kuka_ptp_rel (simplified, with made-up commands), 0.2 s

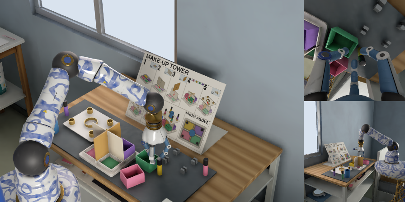R joints -15 57 -68 107 61 63 28, 441 -240 878, 0 0 -100, -28 -96 0, 33, tips 0 -25 147, 21 12 146, -21 12 146. Torso joints 530. Base. Camera -797 -888 2119, 72 38 -58, 45 -89 -3

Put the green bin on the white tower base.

PTP_REL {A1 0.44, A2 0.82, A3 1.50, A4 0.57, A5 1.30, A6 -1.48, A7 -0.70}
GRIP(24.2)
SET_thumb({thumb_x 0.0, thumb_y 2.0, thumb_z 0.0})
SET_index({index_x -2.0, index_y -1.0, index_z 0.0})
SET_middle({middle_x 2.0, middle_y -1.0, middle_z 0.0})
